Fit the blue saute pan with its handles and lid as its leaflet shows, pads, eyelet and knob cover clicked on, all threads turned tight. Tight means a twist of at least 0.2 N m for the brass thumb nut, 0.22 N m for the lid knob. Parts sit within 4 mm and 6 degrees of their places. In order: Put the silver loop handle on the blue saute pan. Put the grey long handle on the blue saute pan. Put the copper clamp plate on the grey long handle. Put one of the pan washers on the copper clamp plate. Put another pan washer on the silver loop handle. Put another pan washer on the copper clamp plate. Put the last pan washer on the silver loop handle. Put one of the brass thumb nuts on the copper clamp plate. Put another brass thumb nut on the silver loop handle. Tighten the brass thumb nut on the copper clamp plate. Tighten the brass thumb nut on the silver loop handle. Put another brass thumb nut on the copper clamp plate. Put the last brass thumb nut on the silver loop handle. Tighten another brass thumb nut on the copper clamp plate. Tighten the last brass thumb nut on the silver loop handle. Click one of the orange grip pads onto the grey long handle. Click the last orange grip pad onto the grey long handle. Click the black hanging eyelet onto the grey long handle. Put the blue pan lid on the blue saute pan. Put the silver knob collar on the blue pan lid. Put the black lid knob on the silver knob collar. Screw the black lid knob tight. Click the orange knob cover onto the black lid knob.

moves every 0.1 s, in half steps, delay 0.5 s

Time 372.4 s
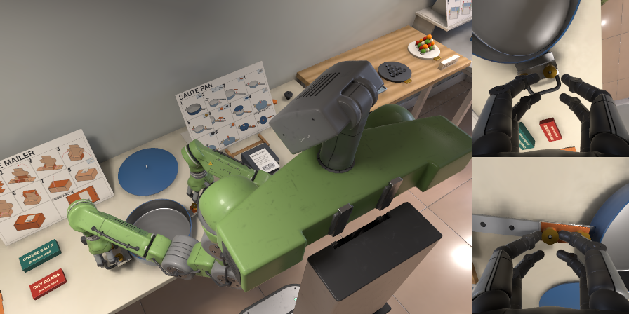C550 R457789445500600500424500435023t519481647i518519647m482517647r482482647e528737415 L383781384500600500524500403033t518524646i518475646m482476647r482524647e454736359

R504500500500516500500m500495500r500505500
R506498501500530500500m500495500r500505500
R507498503502538501500t500513496i500483494m500484492r500516492
R507498503502540501500t500524489i500467483m500470479r500530479
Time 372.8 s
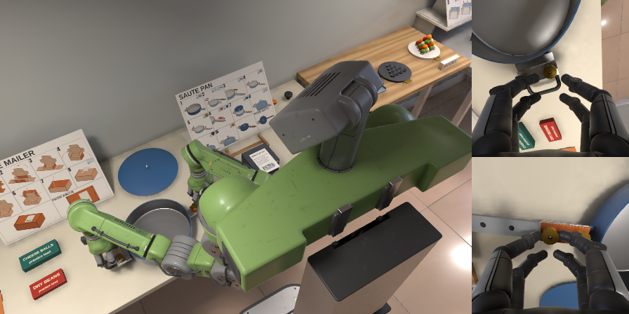C550 R457789445500600500424500435024t519480647i518520647m482511647r482488647e528737415 L383781384500600500524500403033t518524646i518475646m482476647r482524647e455736359

R507498503500540500500t500521491i500470486m500473482r500527482
R508498501500540500500t500517493i500475490m500477487r500523487
R508498501500540500500t501520491i500471486m500473483r500526484
R508498501500538500500t501524489i500467483m500469480r500530480
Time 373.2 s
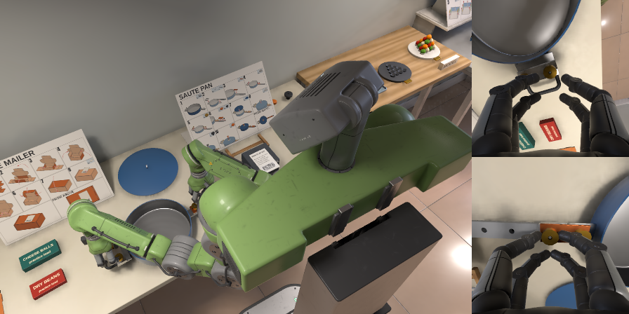C550 R457789445500600500417500444024t519480647i518520646m482507647r482493647e528737415 L383781384500600500524500403033t518524646i518475646m482476647r482524647e455736359

R505498502499524502500t501527487i500463479m500466476r500534476
R502498505502510501500t500528485i500460475m500463471r500537472
R502496505502502501500t500530482i500457471m500460467r500540468
Rt500530483i500457472
